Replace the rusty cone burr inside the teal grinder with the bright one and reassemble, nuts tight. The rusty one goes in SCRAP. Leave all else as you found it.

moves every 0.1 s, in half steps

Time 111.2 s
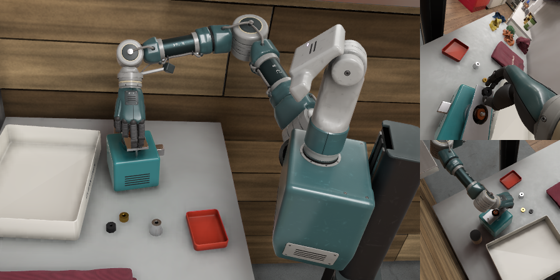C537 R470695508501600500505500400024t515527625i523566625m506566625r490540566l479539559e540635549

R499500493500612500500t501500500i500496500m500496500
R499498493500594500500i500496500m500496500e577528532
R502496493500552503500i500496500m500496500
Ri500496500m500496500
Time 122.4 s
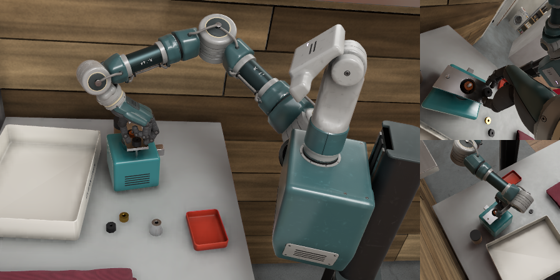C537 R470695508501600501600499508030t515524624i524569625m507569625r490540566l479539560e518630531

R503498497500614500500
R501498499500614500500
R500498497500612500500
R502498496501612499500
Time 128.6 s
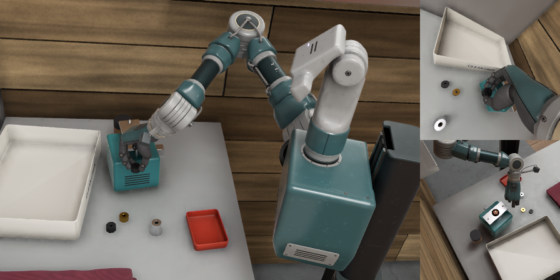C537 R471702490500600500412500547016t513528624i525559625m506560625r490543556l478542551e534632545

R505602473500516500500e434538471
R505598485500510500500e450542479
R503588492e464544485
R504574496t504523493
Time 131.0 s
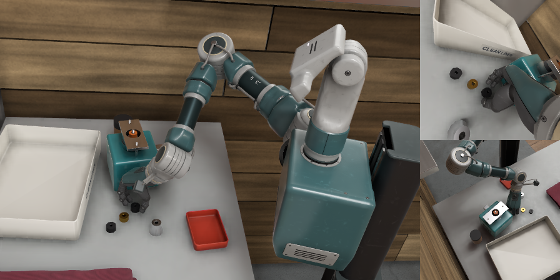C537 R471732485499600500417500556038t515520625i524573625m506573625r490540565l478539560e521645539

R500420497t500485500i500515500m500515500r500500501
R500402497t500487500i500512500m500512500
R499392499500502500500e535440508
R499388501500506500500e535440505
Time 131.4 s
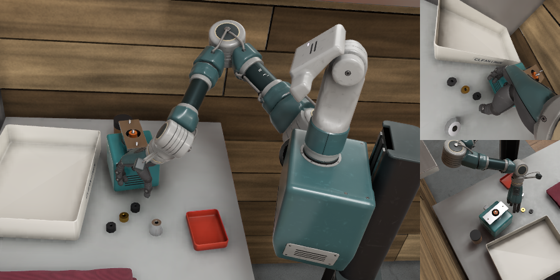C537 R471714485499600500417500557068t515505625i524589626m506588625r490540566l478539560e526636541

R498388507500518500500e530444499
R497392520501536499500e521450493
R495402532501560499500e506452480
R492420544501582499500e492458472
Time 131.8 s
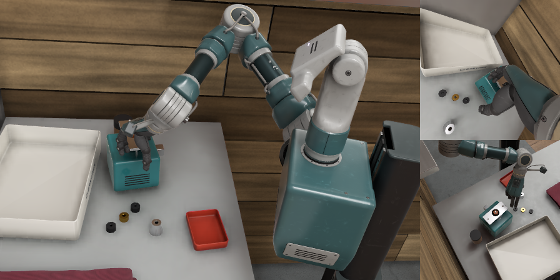C537 R471694488499600500428500570070t515504625i524589626m506589625r490540566l478539560e531625540

R493442551501598499500
R492470555503604497500e473478465
R493488556503608497500e471476461
R491498558503608497500e471486467
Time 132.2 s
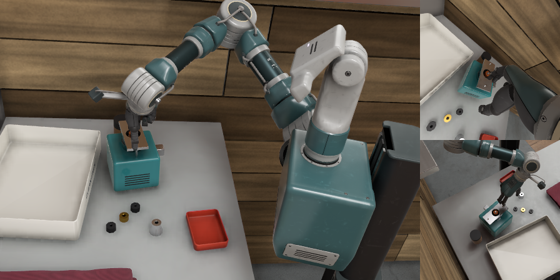C537 R469684498500600499486501599070t515504625i524589626m506589625r490540566l478539560e526619533

R493498556504608499500e472504480
R494500558503608497500e473518489
R493500556501604499500e479522495
R493500554501598499500e483520497
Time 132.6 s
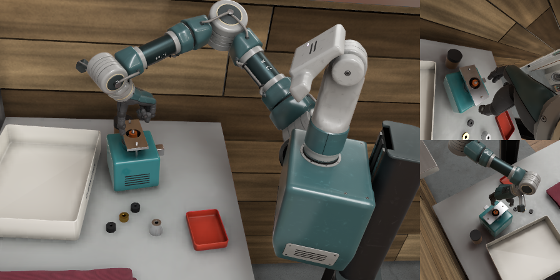C537 R468684510500600500558500582070t515504625i524589626m506589625r490540566l478539560e521621530

R495504547503586500500e486512494
R498510535503570500500e489512497
R499514523503550500500e492514500
R501516513500528500500e493512501
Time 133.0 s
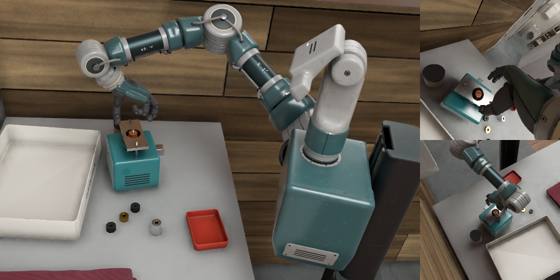C537 R466686520500600501594499535070t515504625i524589626m506589625r490540566l478539560e519623529

R501514504500512500500e494512503
R501510499e496510501
hold
R501500499
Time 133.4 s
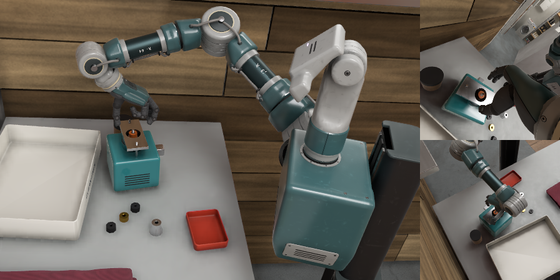C537 R466688521501600500595499530070t515504625i524589626m506589625r490540566l478539560e519624530

hold
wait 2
R503504497
R504512496
R504528496
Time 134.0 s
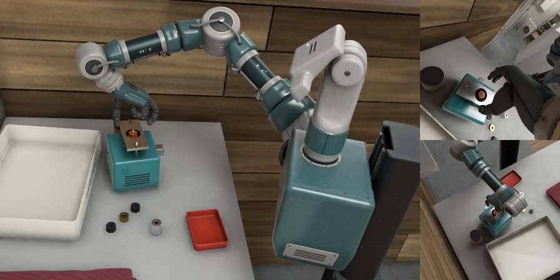C537 R467689521500600500595499530070t515504625i524589626m506589625r490540566l478539560e519625530

R503540497t500502500i500498500m500497500
R503544497t500505500i500496500m500495500
R502538496i500496500m500495500
R502524496t500504500i500496500m500495500
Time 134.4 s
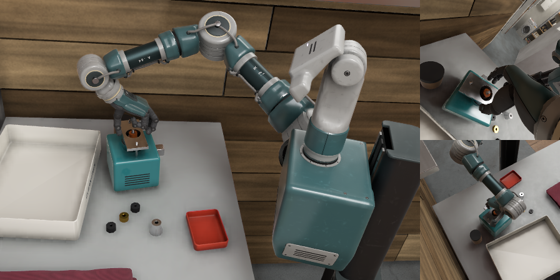C537 R467697520501600500595499530062t515508625i524586626m506585625r490540566l478539560e518628531

R503512497t500504500i500495500m500495500
R503502497t500504500m500495500
Rt500499500i500495500m500495500
Ri500495500m501500500
Ri500495500m500501500
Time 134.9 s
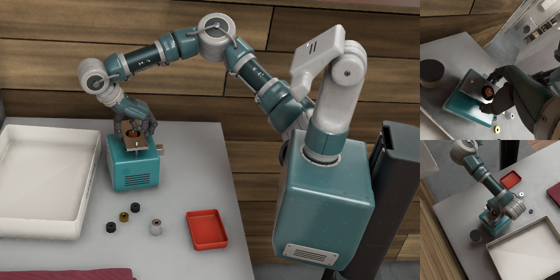C537 R467699520500600500595499530056t515508625i524579626m506579625r490540566l478539560e517629531

Rt500501500i500499500m500499500
Rt500510499i499497499m500495499r500501499l501500499
Rt501518499i499493499m500491499r500500497l501500497
Rt501522498i499490499m500490498
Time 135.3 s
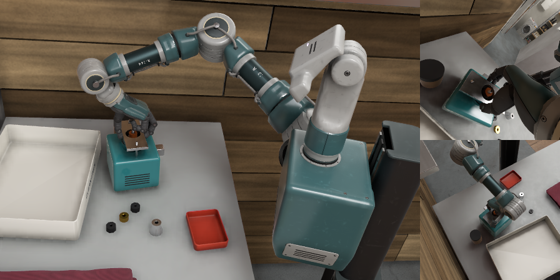C537 R467699520500600500595499530053t515510624i524578625m506579625r490540564l479540558e517629531

Rr500500497
Rt501522497i499488498m500489497r500500497l500500498
R501494499l500500498
R501484499r500500497l500500498
R501470499r500500497l501501498
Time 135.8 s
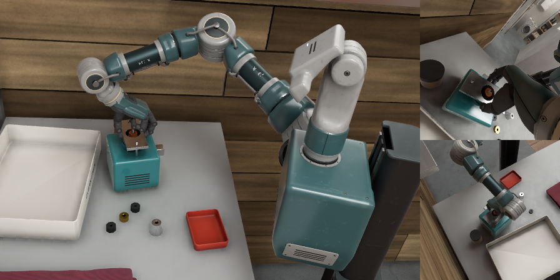C537 R467698520501600500595499530053t515510624i524578625m507578625r490540560l479540555e518629531

R502454493500502500500
R500440489500504500500r500501498l500501498
R500434480500510500500e500468483
R499434467500518500500e498458472
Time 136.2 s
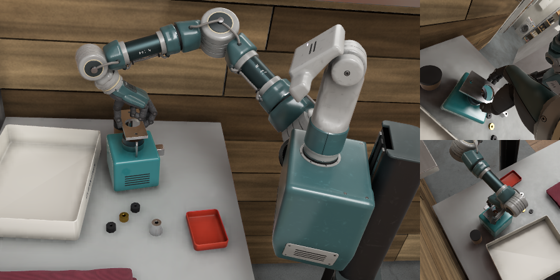C537 R467687519501600500596499527053t515510624i524578625m507578625r490540558l479541553e519624529

R500446453500526500500t502522497m499489498r499501499l500501498e492462466
R500464442501532499500e488478470
R500482436501536499500
R499492435500538500500r500501499
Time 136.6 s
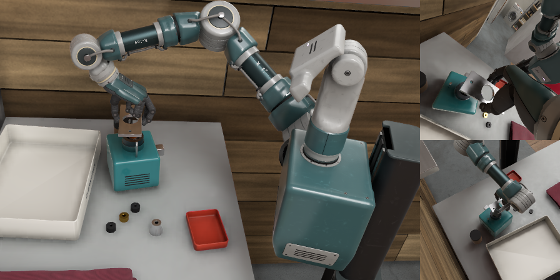C537 R466680508501600501600499507053t515510624i524578625m506578625r490541557l478542551e517618523

R499506432500538500500
R500520431500538500500
R500542431500538500500
R502564432500538500500
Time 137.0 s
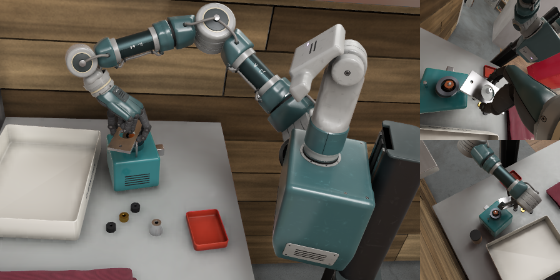C537 R466684495501600501598500481053t515510624i524578625m506578625r490542556l478542551e514620521

R502582432500538500500e479548507
R500592434500538500500e477564514
R500596439499534501500e478570515
R501598446499530501500e479564509
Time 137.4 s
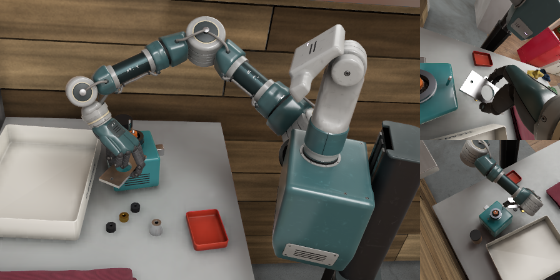C537 R465702483501600501590500457053t515510624i524578625m506578625r490542556l478542551e510630523

R503596453499524501500e481570509
R501592466500518500500e483568505
R502586479500512500500e484556498
R502574490
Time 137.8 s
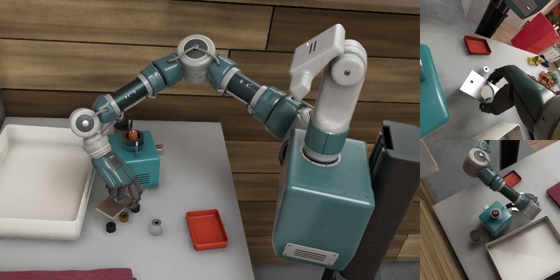C537 R465721476501600500583499445053t515510624i524578625m506578625r490542556l478542551e506642523

R503558494499502501500
R503540497
R501524499
R501512499
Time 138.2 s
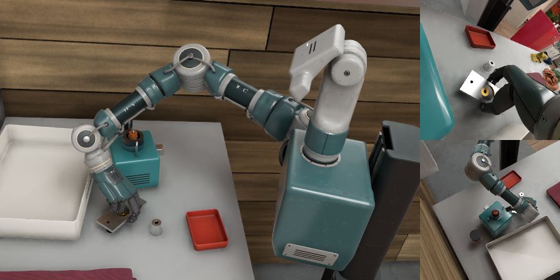C537 R465730475501600500583499444053t515510624i524578625m506578625r490542556l478542551e505648522

R501504499t500511500i500495500m500495499
R503502497t501500500i500499500m500499500
Rt500499500i500501500m500501500
R501500499t500499500i500502500m500502500
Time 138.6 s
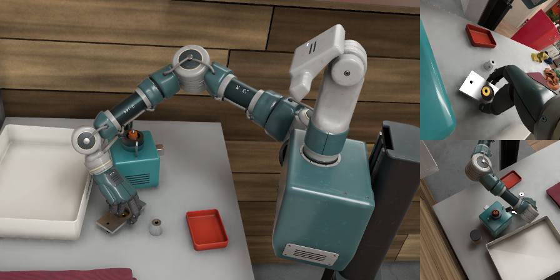C537 R465731475501600500583499444056t516508625i524578626m506578626r490542556l478542551e505648522

Rt500499500i500502500m500503500
Rt500498500i500503500m500503500
Rt500494500i500509500m500509500r500499504l500499503
Rt500496500
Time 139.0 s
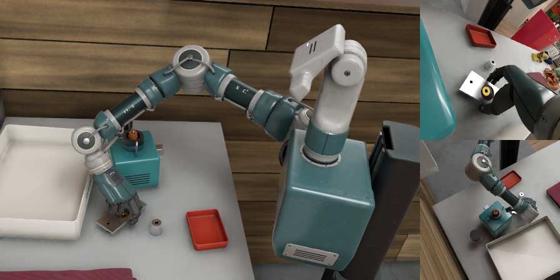C537 R465731475501600500583499444063t516505625i524583626m506583626r490542557l478542551e505648522

Rt499499500r500499507l501498506
Rl500499504
Ri500501500r500500504l500500503
R503498497r500500502l500500502
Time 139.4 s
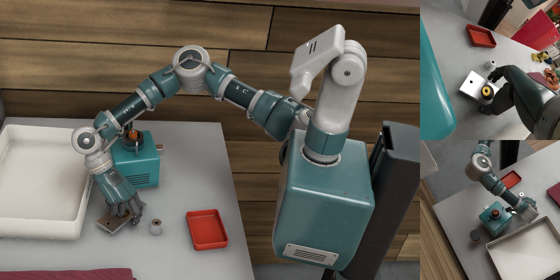C537 R465731475501600500583499444070t515504625i524589626m506589626r490540564l478540557e505648522

R503494497r500500502
R501484499t500501500l501499502
R500464503500498500500t500504500i500498500m500497499
R501442510500492500500t500501500i500499500m500500499
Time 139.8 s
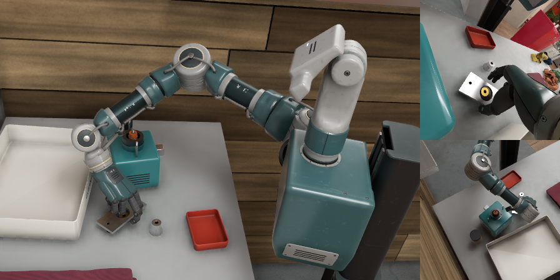C537 R465728475501600500583499444068t515505625i524589626m506588625r490540566l479539559e505647523

R502418526501482501500m500501500
R503404547501468501500i500501500
R502398572500452500500
R503398591500440500500e520452506
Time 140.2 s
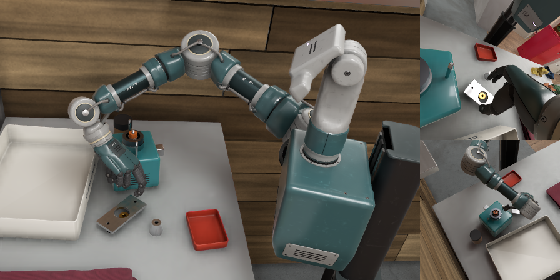C537 R465713482500600500591500458068t515506625i524588626m506589625r490540566l479539559e509638525

R503398602500432500500
R503400608500428500500
R504414606500428500500e529458511
R503428599501432501500e530446502
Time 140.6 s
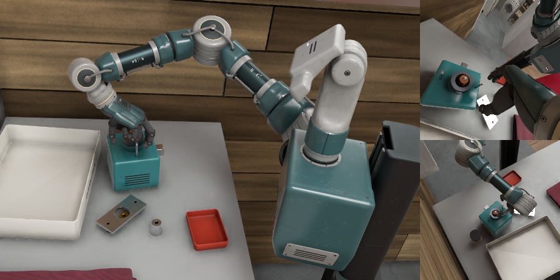C537 R466691506500600499600500509069t515505625i524589626m506589625r490540566l479539559e515629528

R504452579503444500500e526452498
R503474561503458500500e520472503
R502498540501472499500
R501510524503484500500
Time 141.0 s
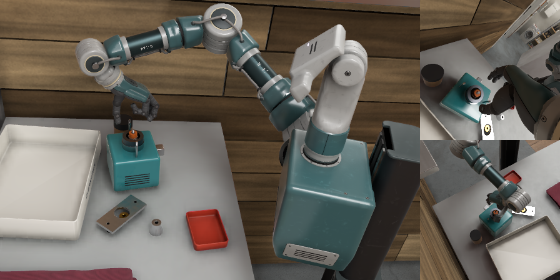C537 R466685519500600500592500539069t515505625i524589626m506589625r490540566l479539559e520622529

R503518509503492500500
R503516500
R503510497
R501504499
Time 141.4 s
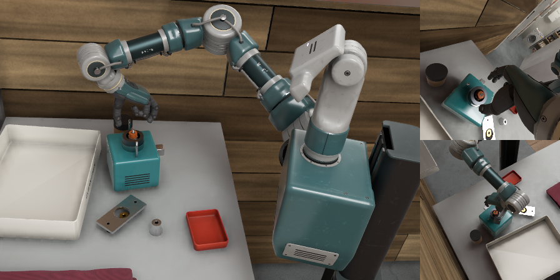C537 R466688521501600501591499542069t515505625i524589626m506589625r490540566l479539559e520623530

R501502499
hold
hold
hold
R503502494
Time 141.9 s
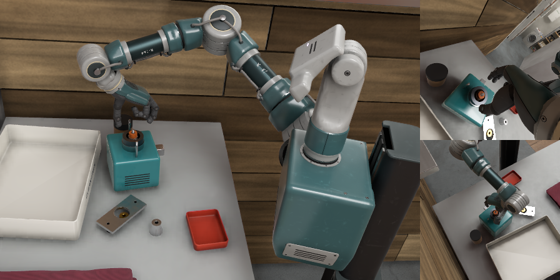C537 R466688521500600501591499542069t515505625i524589626m506589625r490540566l479539559e519623530

R503508494
R504522496
R503536497
R503544497
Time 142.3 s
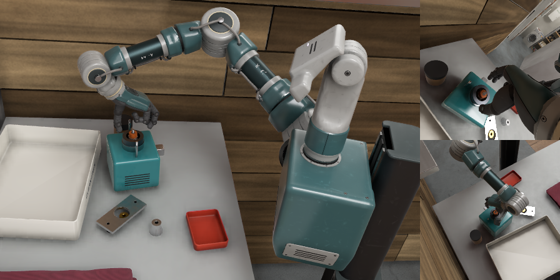C537 R467693520500600501591499542069t515505625i524589626m506589625r490540566l479539559e519625530

R503546497t500501500i500498500m500497500
R503540497t500504500i500496500m500495500
R503530497i500496500m500495500
R503518497i500496500m500495500
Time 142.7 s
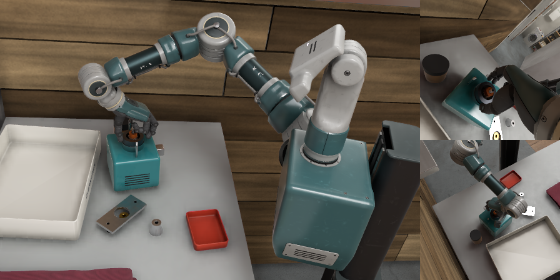C537 R467701520501600501591499542061t515508625i524585626m506584625r490540566l479539559e517629531

R503508497t500503500i500496500m500495500
Rt500503500i500496500m500495500
Rt500498500i500495500m500495500
Rt500498500i500495500m500495500
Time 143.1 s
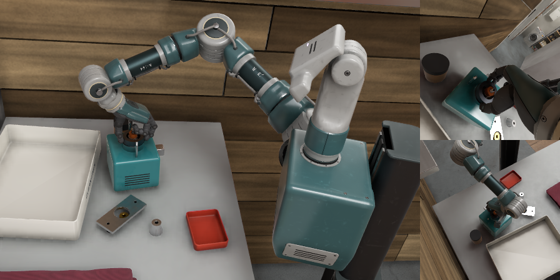C537 R467702520500600501591499542055t515509625i524580626m506579625r490540566l479539559e517629531

Ri500495500m500495500
Ri500495500m500500499
Ri500494500m500501500
Rt500505500i500498500m500497500
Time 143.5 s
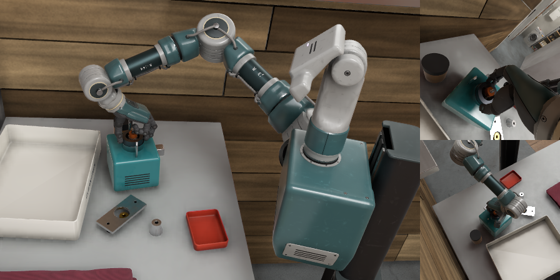C537 R467702520501600501591499542055t515507625i524576626m506577625r490540566l479539559e517629531

Rt501515499i499495499m500492499r500500498l500500498
Rt502524497i499491498m500488497r500500497
Rt502524497i499489498l501500497
Rt502525496i499486497m500486496r500500497
R500498497i498485497r500500497l501501498
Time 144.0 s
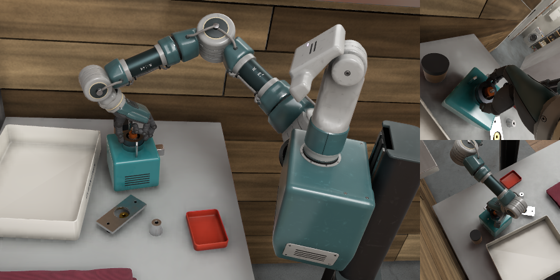C537 R467702520501600501591499542050t515510624i524576626m506575625r490540563l479539556e517629531

R500496497l500500498
R500492497499500501500r500500497l500500498
R500482497
R501472499r500501497l500501498
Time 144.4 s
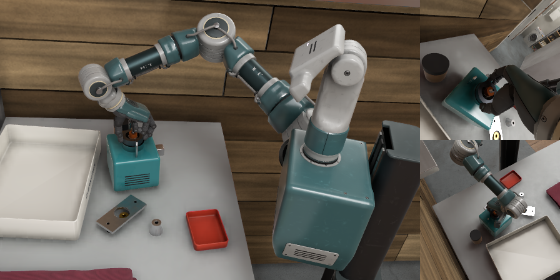C537 R467701520500600500591500542050t515510624i524576625m506575625r490540559l479539554e518629531

R501460499e504478493
R501454499e504478493
R503450497t501525497r500501498l500501498
R506452497
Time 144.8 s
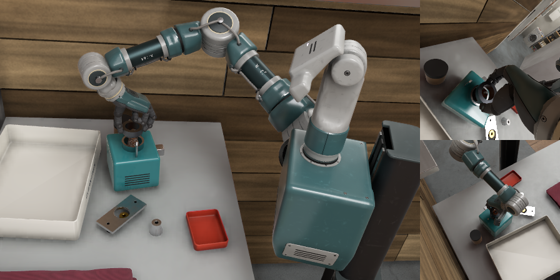C537 R467694520500600500591500542050t515510624i524575625m506574625r490541558l479540552e519625530

R513460499
R525472501t501526496i499487497r499502499l500501500
R541484500
R559498501
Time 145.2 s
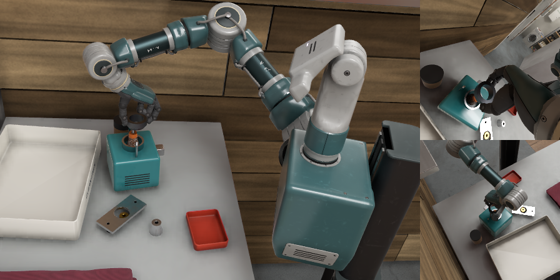C537 R471687521500600500591500542050t515509624i524575625m506573625r490543556l478542551e524622533

R575516503
R585534505m499490497e553508544
R588550505e556516544
R589560504i498486497m500493498e553526544
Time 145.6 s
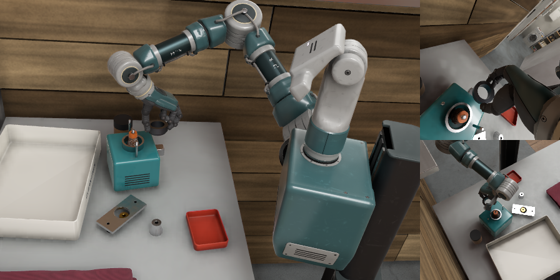C537 R486693522500600501591500542048t514510624i524576625m506570624r490543556l478542551e534623541

R586570504e548534542
R578574503e540536536
R568576502e532542530
R554576501e523554527
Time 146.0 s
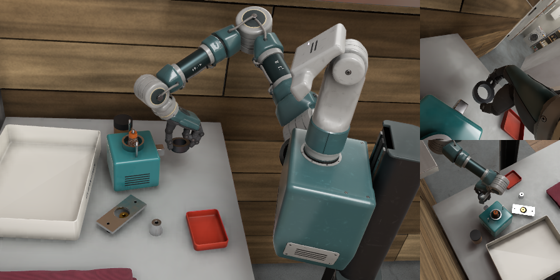C537 R502708524500600501591500542048t514510624i525576625m506570624r490543556l478542551e543630549

R540574501e514558523
R525570501e507558519
R513562499t504525496i498485497e496548510
R506554497e491540505
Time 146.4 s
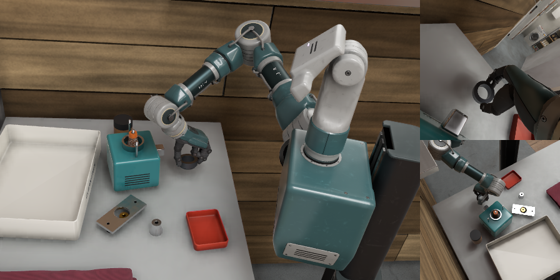C537 R508723524500600500591499542048t514510624i525576625m506570624r490543556l478542551e544641552

R503544497e493536504
R503534497e500532506
R501522499
R501510499
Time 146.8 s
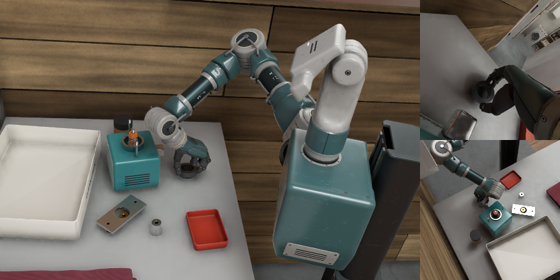C537 R508731524500600500591500542048t515510624i525576625m506570625r490543556l478542551e543647553

R501504499
R501504499t501513499i499492499m500497499
R501504499t500501500i500500501m500500499
Rt500499500i500501500m500501500
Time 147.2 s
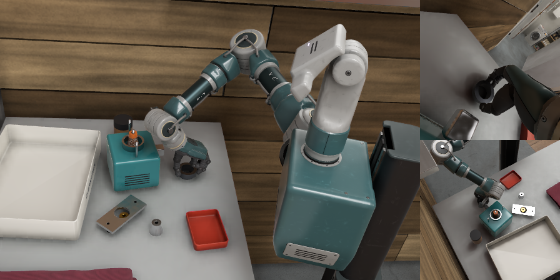C537 R508732524500600501591500542048t515510624i525576625m506570625r490543556l478542551e543647553

Rt500499500i500502500m500502500
Rt500498500i500502499m500502500
Rt500498500i500503500m500503500
Rt500493500i500508500m500513501r500498504l501498502
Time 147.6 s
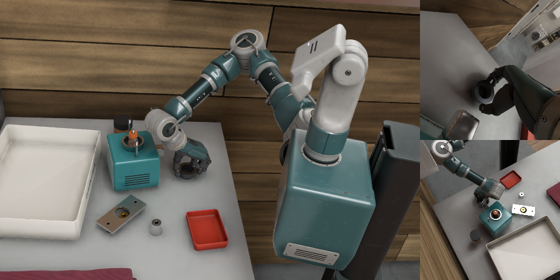C537 R508732524500600500591500542055t515507624i525580625m506574624r490543556l478542551e543647553

Rt500494500i499510500m500515501r500499503l500499503
Rt500498500i499507500r500498507l501498505
Rt500502500r500500504l500499504
Rm500502500r500500504
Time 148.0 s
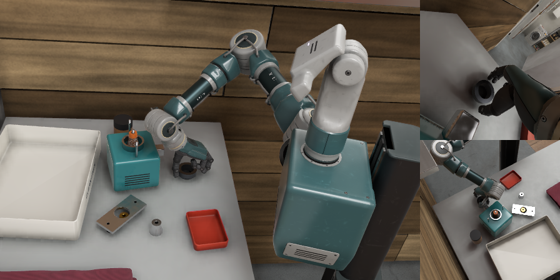C537 R508732524500600500591500542070t515503624i524588626m506588625r490541562l478540556e543647553

Rr500500502l500500502
R500494497r500500502
R500486497t500503500i500498500m500498500r500499503l501499503
R501466499t500508500i500493500m500492500
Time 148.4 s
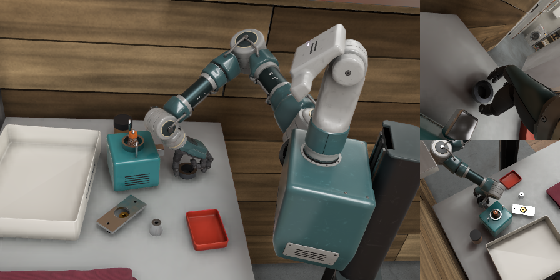C537 R507731524500600500591500542068t515505624i524588626m506588625r490541565l478539558e543647553

R501444499t500512500i500489500m500488500
R494420497500498500500t500512500i500489500m500488500
R483406497500496500500t500511500i500488500m500489500
R463398496500490500500t500508500i500494500m500495500e490460487
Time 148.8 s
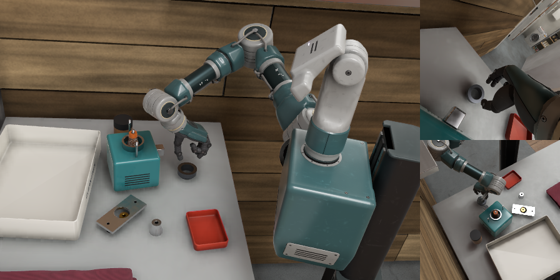C537 R506714524500600500590500544038t515520624i524573626m506573625r490540566l479539560e546643553

R442398494500484500500t500502500i500495500m500496500e474450478
R417398491500478500500t500499500i500499500m500499500
R401400489500474500500t500504499i500496499m500496499r500500499l500501499e442440453
R393410489501472501500t500501500i500499500m500499500r500499500e434438442
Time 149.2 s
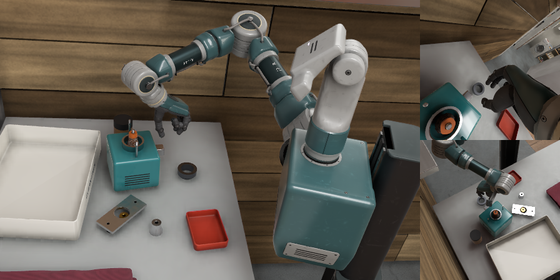C537 R488694523500600500582500557031t515523624i524569625m506569625r490540566l478539559e538632547

R393424489501472501500t500505499i500497499m500497499r500500499e437440436
R405450491501474501500t500500501i500501500m500501500r500500501l501500500e441462443
R421472492501478501500
R444496496501484501500
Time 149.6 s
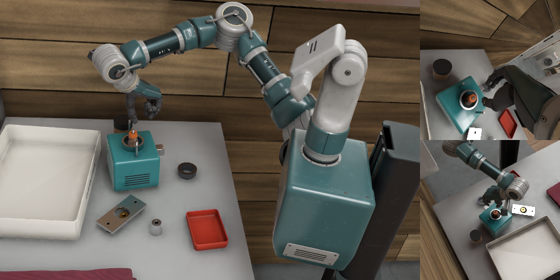C537 R472685521501600500573499569031t515524625i524569625m506569625r490540566l479539559e526623536

R462510495501490501500
R482516495
R493516496
R500512497
